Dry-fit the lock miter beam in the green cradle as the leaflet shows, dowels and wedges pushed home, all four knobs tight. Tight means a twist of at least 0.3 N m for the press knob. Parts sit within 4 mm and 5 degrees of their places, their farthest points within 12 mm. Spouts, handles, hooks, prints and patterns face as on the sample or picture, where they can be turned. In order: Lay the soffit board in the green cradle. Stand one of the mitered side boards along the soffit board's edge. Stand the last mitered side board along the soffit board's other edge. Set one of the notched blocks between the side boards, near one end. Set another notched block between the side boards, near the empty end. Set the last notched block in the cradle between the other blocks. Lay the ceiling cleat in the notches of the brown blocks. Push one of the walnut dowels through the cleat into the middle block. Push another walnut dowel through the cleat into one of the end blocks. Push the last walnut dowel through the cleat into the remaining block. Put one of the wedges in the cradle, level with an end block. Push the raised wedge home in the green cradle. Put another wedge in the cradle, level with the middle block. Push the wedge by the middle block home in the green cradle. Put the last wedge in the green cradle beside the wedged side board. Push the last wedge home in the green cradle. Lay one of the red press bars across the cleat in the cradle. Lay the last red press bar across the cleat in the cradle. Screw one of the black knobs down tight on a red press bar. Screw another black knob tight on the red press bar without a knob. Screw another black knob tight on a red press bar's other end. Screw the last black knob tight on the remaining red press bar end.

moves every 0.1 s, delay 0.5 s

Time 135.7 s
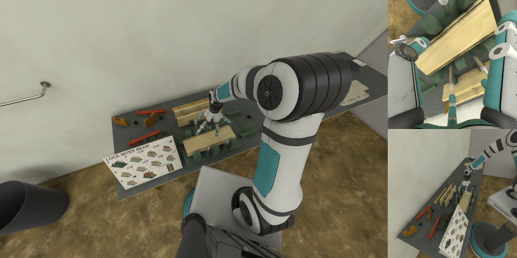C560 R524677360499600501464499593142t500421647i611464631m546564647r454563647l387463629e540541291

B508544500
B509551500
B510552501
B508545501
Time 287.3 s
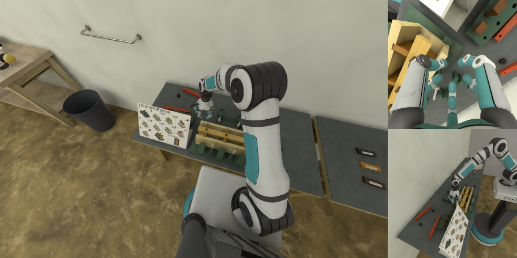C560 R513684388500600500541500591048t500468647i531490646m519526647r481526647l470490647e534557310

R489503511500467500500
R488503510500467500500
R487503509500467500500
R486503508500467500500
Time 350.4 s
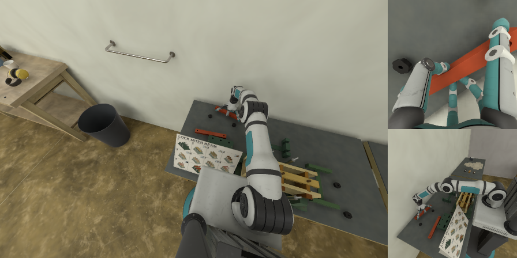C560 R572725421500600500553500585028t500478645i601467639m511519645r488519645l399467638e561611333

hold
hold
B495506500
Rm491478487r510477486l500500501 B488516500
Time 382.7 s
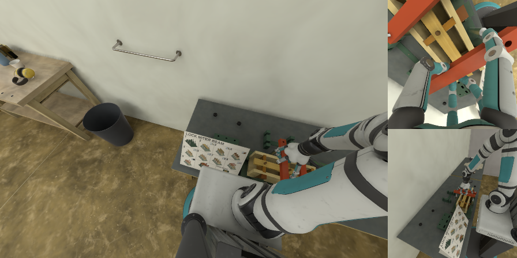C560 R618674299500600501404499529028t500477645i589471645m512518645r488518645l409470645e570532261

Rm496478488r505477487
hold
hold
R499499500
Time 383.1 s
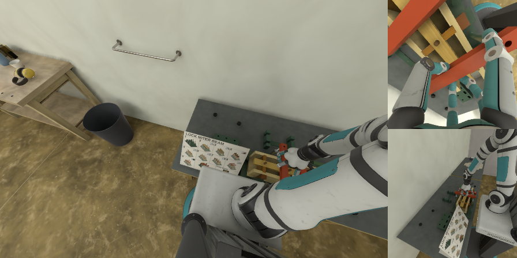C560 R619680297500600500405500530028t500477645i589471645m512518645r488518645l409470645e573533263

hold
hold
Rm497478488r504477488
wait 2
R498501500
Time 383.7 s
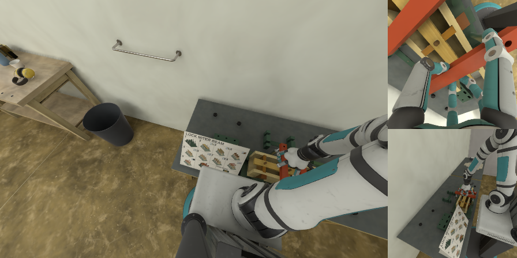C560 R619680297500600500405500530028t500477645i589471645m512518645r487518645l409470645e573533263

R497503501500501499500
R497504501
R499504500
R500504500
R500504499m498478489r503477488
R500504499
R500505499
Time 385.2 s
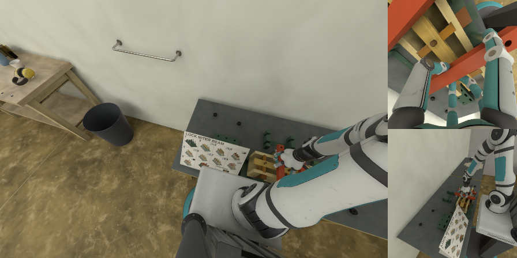C560 R618686298501600500405501531028t500477645i589471645m512518645r487518645l409470645e577535267

R500504499
R500504499
R500505499
R500505500
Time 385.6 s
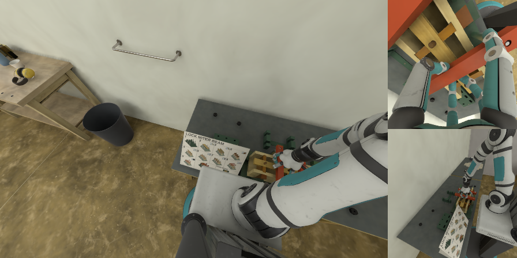C560 R618688298501600500405501531028t500477645i589471645m512518645r487518645l409470645e579536268

R500505500
R500504499
R500503499m500478489r501477488
hold
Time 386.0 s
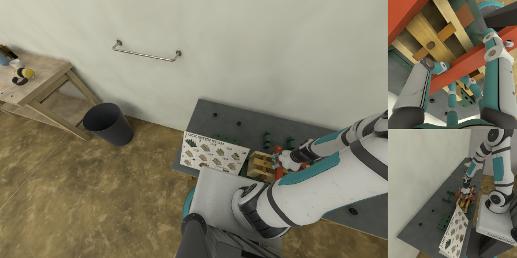C560 R618690298501600500405501531028t500477645i589471645m513517645r487518645l409470645e581537270

hold
Rt500520488m499484493r501483492
Rt500506497m500495498r500495498
Rt500499500m501500500r500501500
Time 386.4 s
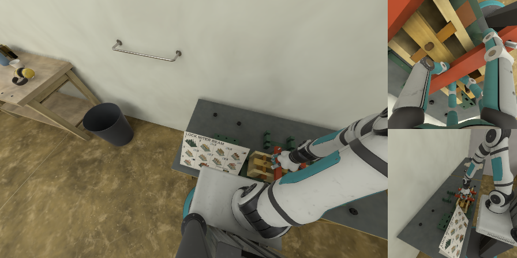C560 R618692298501600500405501531028t500477645i589471645m513517645r487518645l409470645e582538271

Rm501501500r499501500
hold
Rt500500499m501500500r499500500
Rt500497500m503502500r497502500
Rt500493500i509497495m506506500r494506500l492498495
Rt500491501i513496492m507508501r493508501l487496492
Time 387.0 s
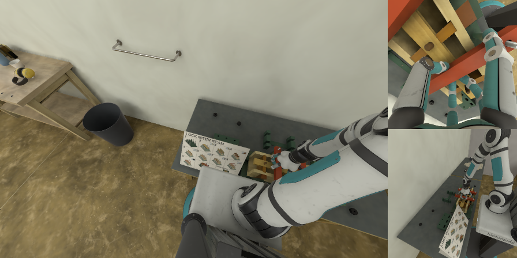C560 R618692298501600500405501531031t500475645i589471645m513519645r487519645l409470645e582538271

Rt500495501i518494488m504506501r496506501l484495489
R500498499i513496491r498503501l487496491
R499489499i510497492m500501501l490497492
R499480499i507498494
R499478499l497499497
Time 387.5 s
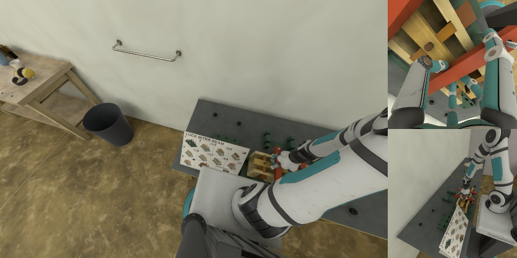C560 R618693298501600500405501531044t500469646i596469642m518524645r483524645l403468641e582538271

R500482499l498499498
R500490499
Rl498499498
R500500500
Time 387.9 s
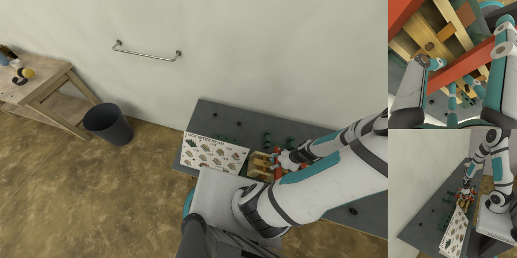C560 R618690298501600500405501531050t500467646i608465633m519527646r481527646l390464632e579536268

Rl499500499
Rt500499501m501501501r499501501
Rt500490503i496501503m506508503r494508503l504502503
Rt500475505i487504510m517523505r483523506l512504510
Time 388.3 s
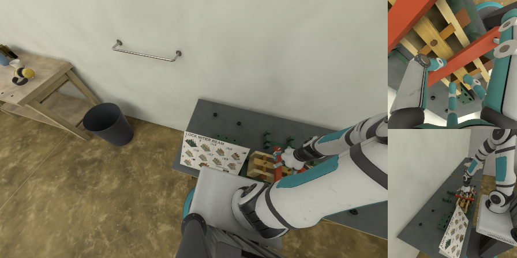C560 R618684298501600500405501531050t500467646i612463630m519527646r481527646l388463630e575534266

Rt500457503i479507515m527537502r473537503l521507514
Rt500452497i477508514m528538497r472538497l521507512
Rt500467495m520527495r481527494
Rt500483495
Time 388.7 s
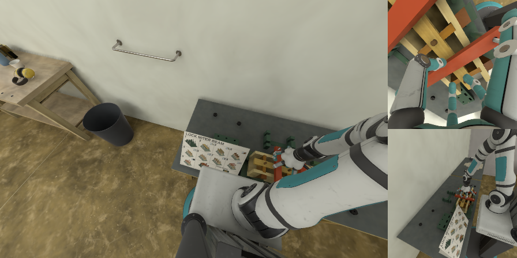C560 R618684298501600500405501531052t500466647i612463630m520527647r480527647l388464630e575534266

hold
hold
Rr499501500
R499498500t500507500i497501500m499499500r501498500l502500500
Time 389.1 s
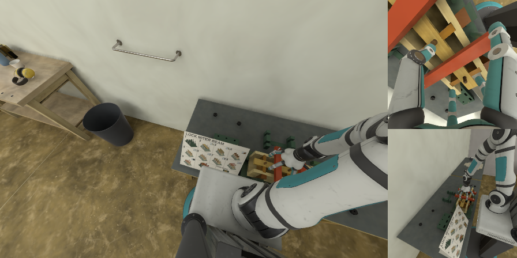C560 R618684298501600500405501531143t500420650i591470644m546564650r453564650l410471646e575534266

R496493506t500511500i494502500m497496499r503495500l505502499
R492488513t500513500i491503500m495493500r506492500l508503500
R487490522t500510500i490503500m494492500r506491500l510503500
R482496529t500507500i490503500m494491500r506491500l510503500
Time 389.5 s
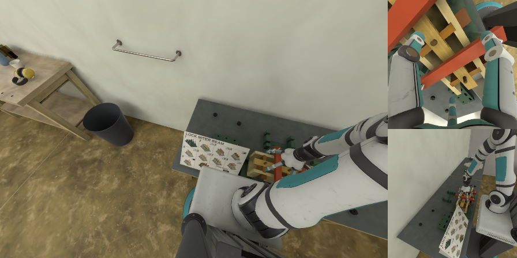C560 R618684298501600500405501531158t500410646i586472646m553573647r448573646l414472647e575534266

R480501533t500505500i490503500m494491500r506491500l511503500
R480504533i489503500m494492500r507491500l511503500
R480506532t500504500i489504500m494492500r507491500l511504500
R481506531t500505500i489504500m493491500r507491500l511504500
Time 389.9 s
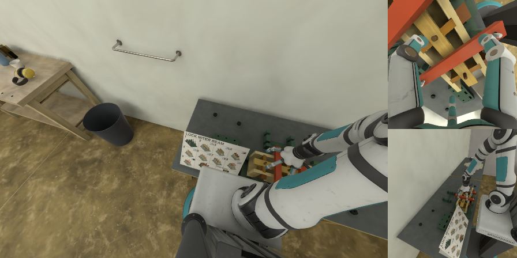C560 R615680304501600500405501531143t500423646i577475647m548566647r453565647l422475647e572533266

R481507531t500507500i489504500m494491500r507490500l511504500
R481507531t500508500i489504500m494491500r507490500l511503500
R481508531501501501500t500508500i488503500m494491500r507490500l511503500
R481508531t500508500i489503500m493491500r507491500l511504500
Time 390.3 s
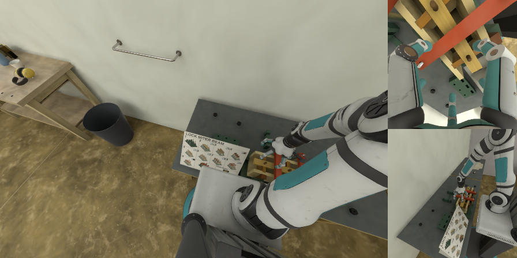C560 R607681316501600500405501531125t500428647i566478647m542557647r459556647l434478647e570535273

R481509531t500509500i489503500m493491500r507490500l511504500
R481509530t500509500i489504500m493491500r507490500l512504500
R481509530t500510500i488504500m493490500r507490500l512504500
R481509530t500510500i488504500m492490500r507491500l512504500
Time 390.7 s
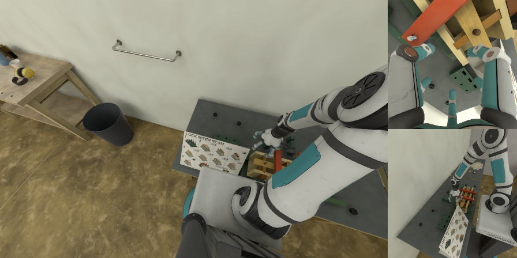C560 R599685330501600500405501531103t500436647i553483647m535547647r467545647l446482647e570538282

R481509530t500511500i495502500m493491500r503496500l505502500
R481510530t500511500i495502500m496495500r503496500l505502500
R482510531t500512500m497496500
R482509531t500501500i497501499m498497499r502497499l503501499
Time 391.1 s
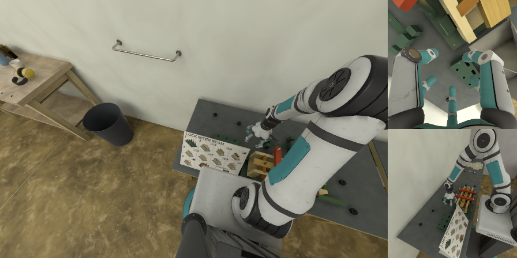C560 R591689343501600500405501531078t500447647i541487647m527537647r475534647l459487647e568543291

R482509530500501500500t500508497i485505494m491487494r509488494l515504494
R481509530t500502500i499500500m500500499r500499500l501500500
R481510531t500504501i502499501r499502501
R482510530t500502502
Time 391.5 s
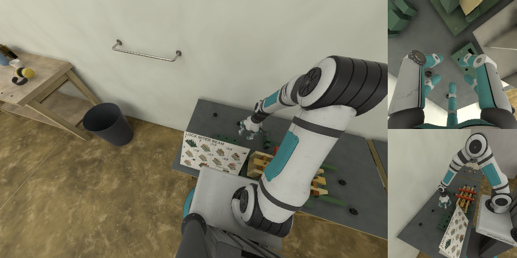C560 R583693357501600500405501532056t500460647i532490647m520528647r480528647l467490647e565549301

R482510530501500501500t500507498i492503497m495493497r505493497l508503497
R482510530t500501500i502500500m501501501r499501500l498500500
R482510530
R482510530i506498502l494498502
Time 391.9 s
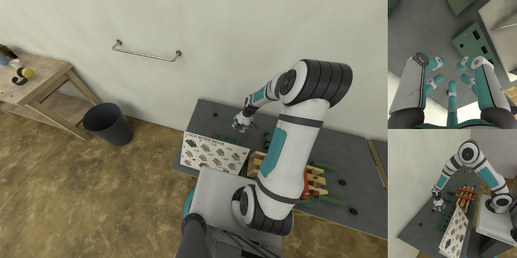C560 R575698370501600499405501532042t500466646i525492645m516521644r484521645l475492645e562556310

R482511530r498503501
R482511530501501500500
R482512530
R482512530
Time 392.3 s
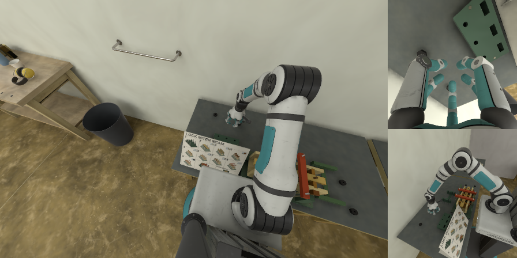C560 R566703384500600500405500532041t500470646i526492645m516522645r484522645l474492645e558565317

R482513529
R482514529
R483516528
R484517527
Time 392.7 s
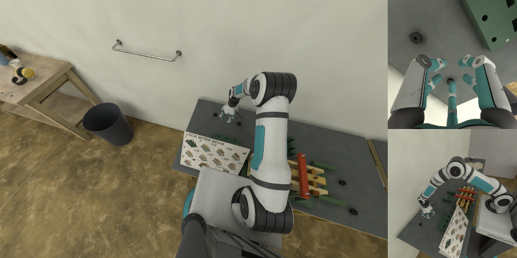C560 R558708397501600500406501533048t500468647i531490647m519526647r481526646l469490647e554576324

R485520525
R487522521
R492520512
R498515504
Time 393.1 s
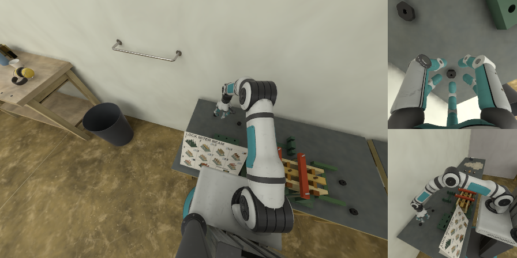C560 R551714410501600500406501533048t500468647i531490647m519526647r481526646l469490647e550590330

R501508500
hold
hold
hold
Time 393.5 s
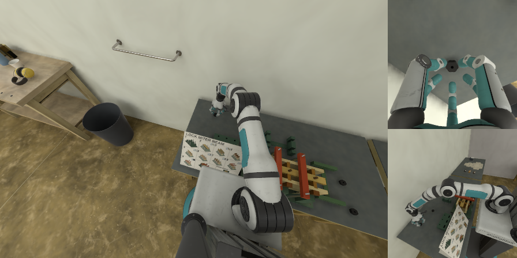C560 R544723420501600500406501533048t500468647i531490647m519526647r481526646l469490647e547607334

hold
hold
R501498498
hold
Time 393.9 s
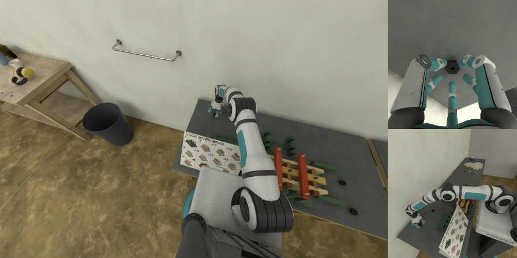C560 R544727421500600500406500533048t500468647i531490647m519526647r481526646l469490647e547610334

R501498498
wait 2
R501505498
R501511498
R500513498
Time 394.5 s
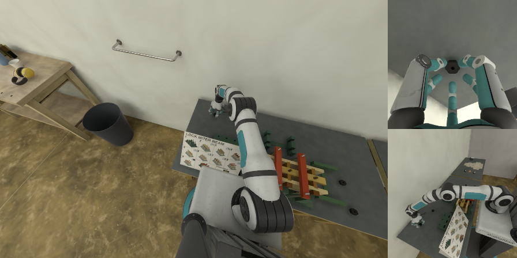C560 R544726421500600500406500533048t500468647i531490647m519526647r481526646l469490647e547609334

R500511499500500501500
R500509499
R501507499
hold
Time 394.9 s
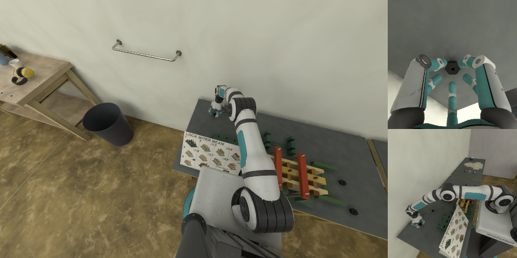C560 R544729421500600500406500533048t500468647i531490647m519526647r481526646l469490647e547611334

hold
hold
hold
Rt500504500i497501500m498497500r502498500l504501500
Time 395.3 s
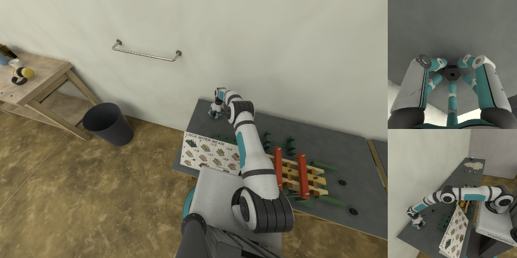C560 R544734421500600500406500533048t500468647i531490647m519526647r481526646l469490647e547616334

Rt500508500i493502500m496494500r504495500l507502500
Rt500511500i490503500m494492500r506492500l510503500
Rt500506500i490503500m494491500r506491500
Rt500506500i495502500m497496500r503496500l506502500
Rt500507497i492502496m495494496r504494496l508502496
R501500498t500519490i477508486m485481486r514481486l523508486
